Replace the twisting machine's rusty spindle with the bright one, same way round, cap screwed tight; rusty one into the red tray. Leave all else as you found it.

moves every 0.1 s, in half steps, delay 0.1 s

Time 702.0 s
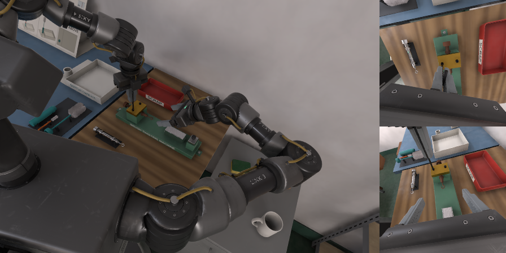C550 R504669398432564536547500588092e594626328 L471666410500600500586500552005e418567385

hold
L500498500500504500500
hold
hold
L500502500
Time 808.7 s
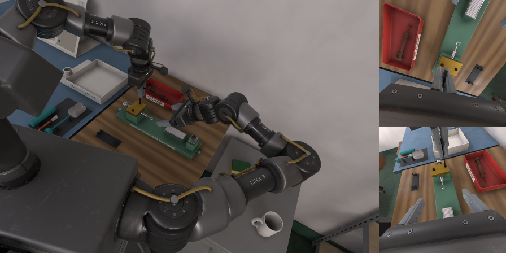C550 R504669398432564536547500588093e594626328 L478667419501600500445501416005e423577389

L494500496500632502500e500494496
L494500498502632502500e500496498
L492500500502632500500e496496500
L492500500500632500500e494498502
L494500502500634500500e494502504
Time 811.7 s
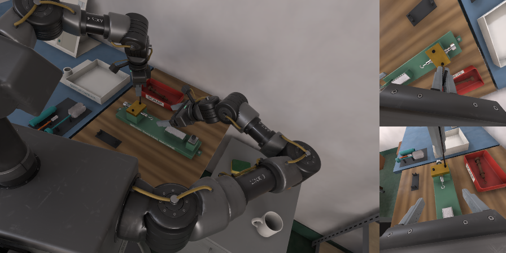C550 R504670398433564536547500588093e594626328 L475666419500600500454500589005e421582392

L504500494500368500500e502502500
L504500496500366500500e502504500
L506500500498368500500e504502498
L506500500500368500500e506498496
L506500500500368500500e506502498
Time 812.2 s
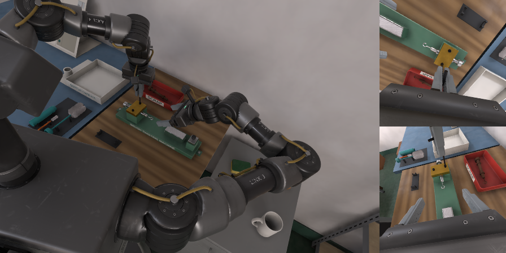C550 R504670398432564536547500588093e594626328 L477666418500600499400500502005e422582392

L506500500500368500500e504502498
L506500504500368500500e506504498
L504500506500368500500e504506500
L504500504498368500500e504504500
L502498506500366500500e502500498
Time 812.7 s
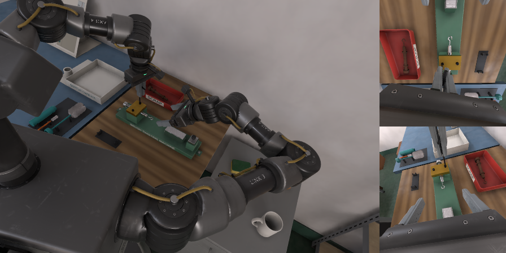C550 R504669398432564536547500588093e594626328 L478666419500600500451500413005e423583392

L500498506500368500500e504498498
L498500506500368500500e500498498
L498500506498372500500e500502500
L498500506500388500500
L498498504500412500500e496508504
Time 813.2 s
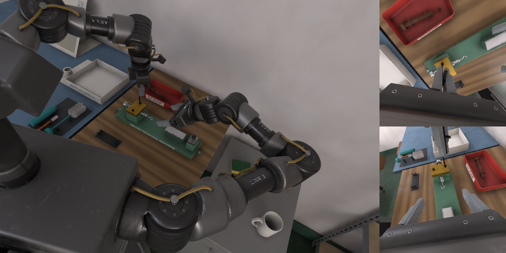C550 R504670398432564536547500588093e594626328 L478666420501600500552500414005e424583391

L498500502500448500500
hold
hold
hold
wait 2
L500502500500502500500
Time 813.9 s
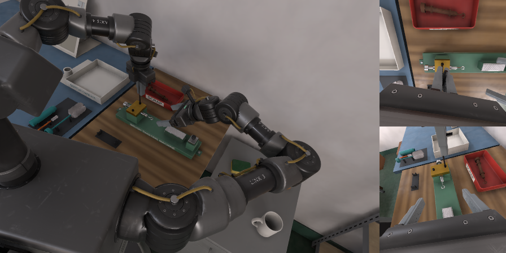C550 R504670398432564536547500588093e594626328 L478666421500600500575500434005e423584392

L502506498500514500500
L502508498500528500500
L502506498500552500500
L502504496500574500500
L502502494500600500500e500474488
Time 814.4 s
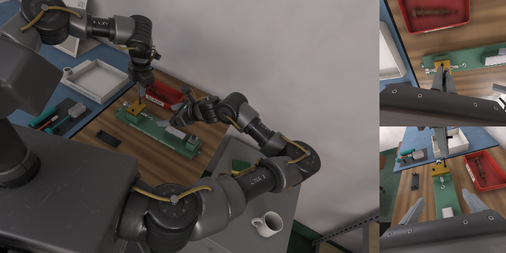C550 R504670398432564536547500588093e594626328 L478667421500600500552500415005e424583391

L500500494502618500500
L500500492500628500500
L498500492500630500500
L498500494500632500500e502482490
L496500494500634500500e498488494
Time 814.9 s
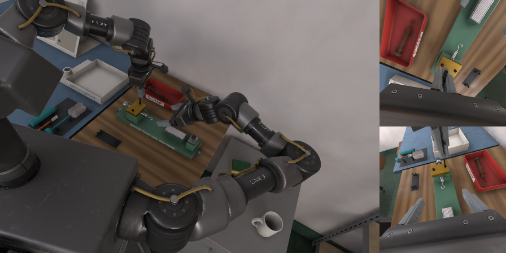C550 R504670398432564536547500588093e594626328 L478667419501600500455500411005e424577388

L496500496502632500500e498494498
L494500496502634500500e496496500
L494500498502634500500e492500504
L494500500500634500500e494502504
L494500502500632500500
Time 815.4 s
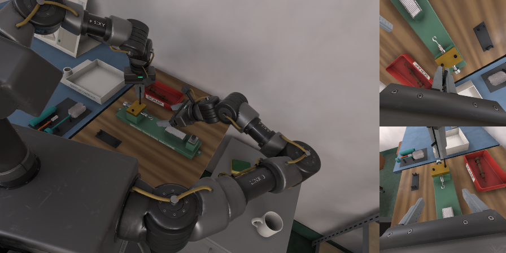C550 R504669398432564536547500588093e594626328 L477667418500600500400500498005e423576388

L494500502500634500500e496494498
L494500504502634500500e496498502
L496500504502632500500e494504506
L496500506500634500500e496502504
L498500506500634498500e496500502
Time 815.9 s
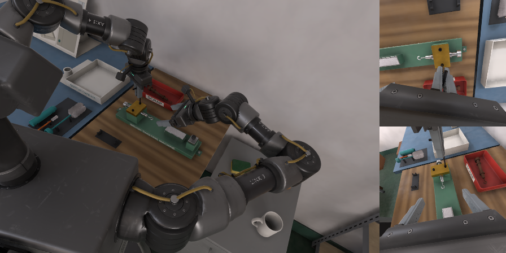C550 R504669398432564536547500588093e594626328 L475667419499600500452499587005e423576388

L500500506500634500500e498504502
L502500506500634500500e500504500
L504500506500634500500e502504500
L504500506500634498500e500502502
L506500504500634498500e502504502
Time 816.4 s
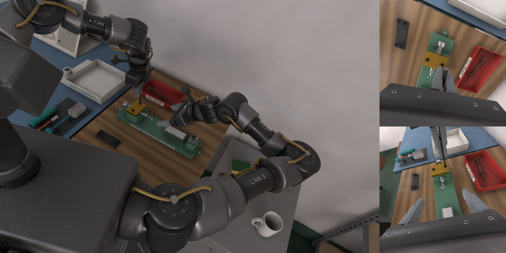C550 R504670398432564536547500588093e594626328 L475667421499600501555500584005e423576388

L506500504500630500500
L506500502500610500500
L504500500500582500500
L502494500500538500500
L500490498498496500500
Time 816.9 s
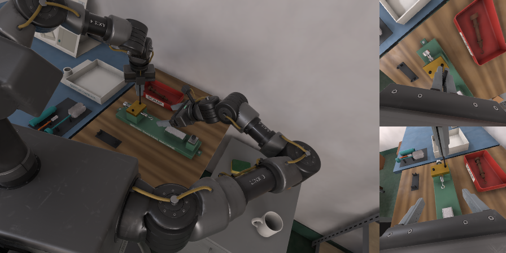C550 R504670398432564536547500588093e594627328 L477667421500600501598500520005e425574386

L498488498498450500500
L496494496500418498500
L494498498500390500500
L494500498500378500500
L496500496500370500500
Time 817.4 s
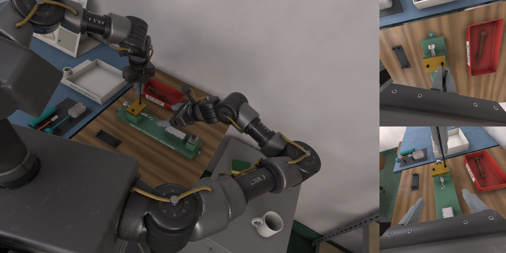C550 R504669398433564536547500588093e594626328 L476666421500600500564500576005e423577389

L496500494500370500500
L498500492500370500500
L498500492500368500500e496516510
L500500494500368500500e500508504
L502500494500366500500e500500500
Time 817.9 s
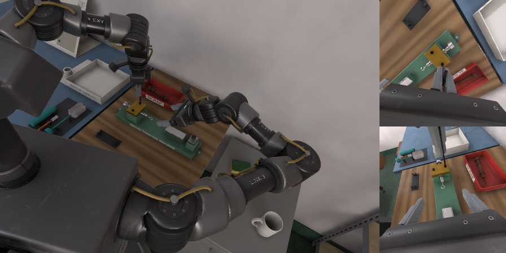C550 R504670398432564536547500588093e594626328 L475666419500600500464500593005e421582392

L504500494500368500500e502500498
L506500496500368500500e504500498
L506500496500368500500e506502498
L506500498500368500500e506502498
L506500500500368500500e502502498
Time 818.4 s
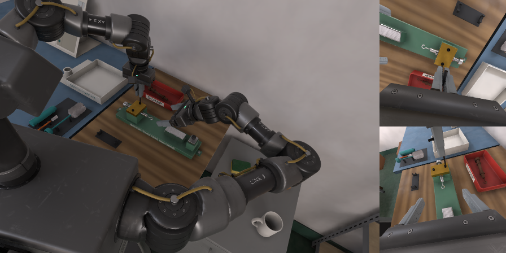C550 R504670398432564536547500588093e594626328 L477666418500600500401500512005e422582392

L506500500500368498500e504502500
L506500502500368498500e504502500
L504500502498368500500e506502498
L504498504498368500500e506500496
L504498504500368500500e506504498
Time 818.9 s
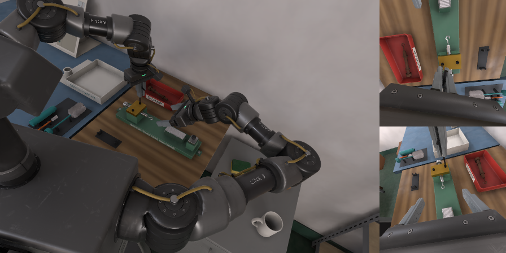C550 R504670398432564536547500588093e594626328 L478666419501600500442500419005e423583392

L502498506500368500500e504502498
L500500506500366500500e502502500
L498500508500366500500e500502500
L498500506500372500500e498500500
L498500504500390500500e500498498
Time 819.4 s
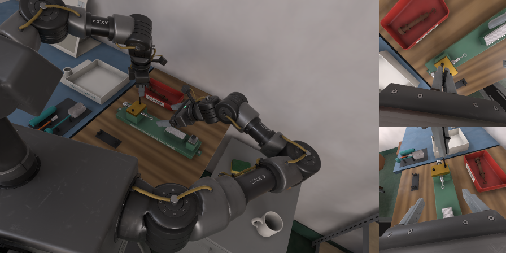C550 R504670398432564536547500588093e594626328 L478666420500600501544500410005e424583391

L498498504500414500500
L498498502500450500500
hold
L498500500500496500500
hold
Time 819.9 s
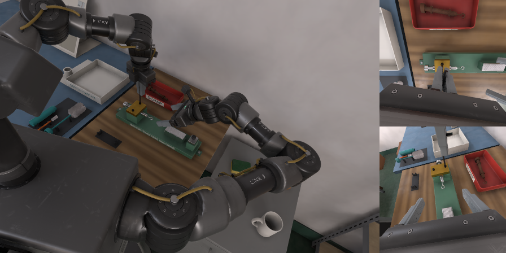C550 R504670398432564536547500588093e594626328 L478666421500600501575500434005e424584392

hold
L500502500
L500506500498502498500
L500508500498512498500
L500508498500528500500
L502506498500552500500
L502502496500574500500
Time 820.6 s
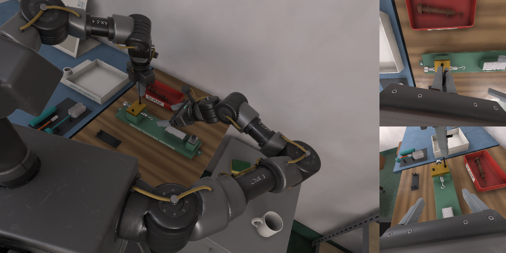C550 R504670398432564536547500588093e594626328 L478667421501600500568500426005e423584392

L502500494500600500500e504474486
L502500492502618500500
L500500492502630500500
L498500492500630500500
L498500494500632500500e502486492
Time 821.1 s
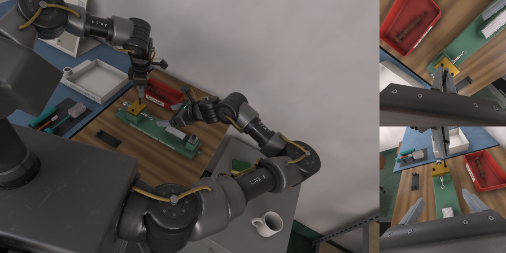C550 R504669398432564536547500588093e594626328 L478667419501600500486500401005e424578389

L496500494500634500500e500492496
L494500496500632500500e498496500
L494500496500634500500e496496500
L494500498500634500500e494498502
L494500498502634500500e496498500
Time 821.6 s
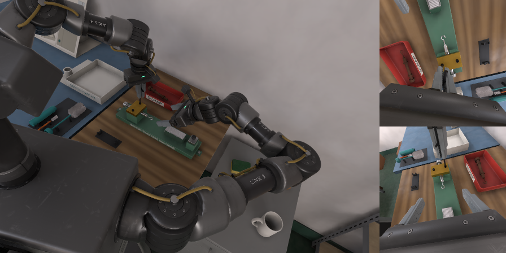C550 R504669398432564536547500588093e594626328 L477667418500600499406500466005e424576388

L494500500500634500500e492496500
L494500502500634498500e494498502
L494500504500634498500e494496502
L496500504500634498500e496500502
L496500506502632500500e498502502
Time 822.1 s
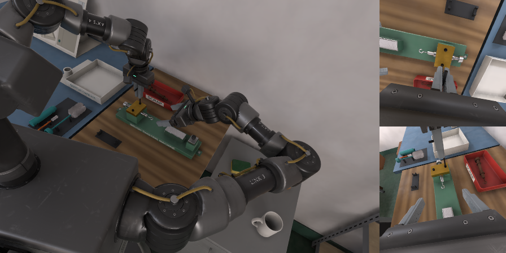C550 R504669398432564536547500588093e594626328 L476667419500600499426500568005e423576388

L498500506500632500500e500504502
L500500506500634498500e498504504
L502500506500634498500e498502502
L502500506500634498500e500504502
L504500506500634498500e504502500
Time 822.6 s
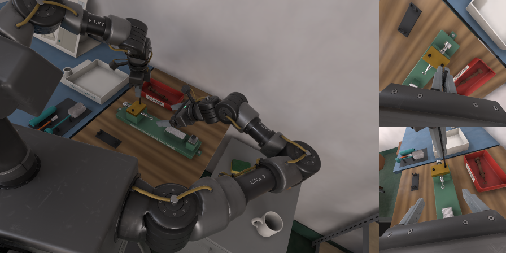C550 R504670398433564536547500588093e594626328 L475667420500600500525500597005e423576388

L506500504500634500500e504502498
L506500502500632500500
L506500502500610500500
L504500500498582498500
L502494500500538498500
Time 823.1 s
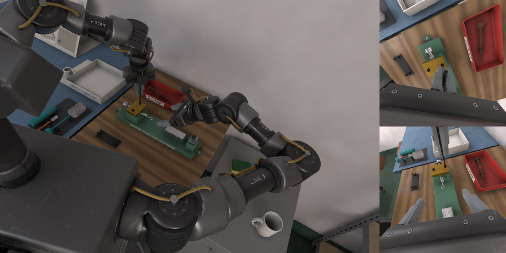C550 R504670398432564536547500588093e594626328 L476667421500600500595500531005e425575387

L500490498500496500500
L498488498500450500500
L496494496498416500500
L494500498500392500500
L494500498500378500500
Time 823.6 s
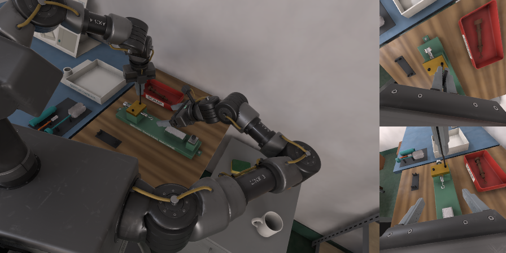C550 R504669398432564536547500588093e594626328 L476666421500600500584500554005e423576388

L496500496500372500500
L496498494500368500500
L498500492500368500500
L500500492500368502500e496520510
L500500494498370500500e498510506
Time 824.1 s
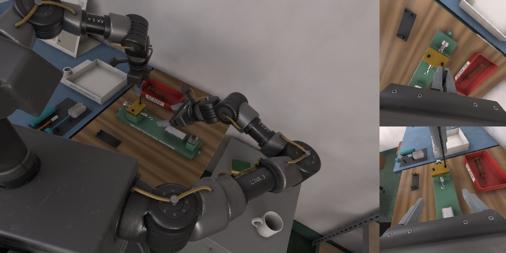C550 R504669398432564536547500588093e594626328 L476666420500600500495500600005e421582392

L502500494498368500500e502500500
L502500494500370500500e502496498
L504500496500368502500e504502498
L506500496500368500500e504504500
L506500498500366500500e504502498
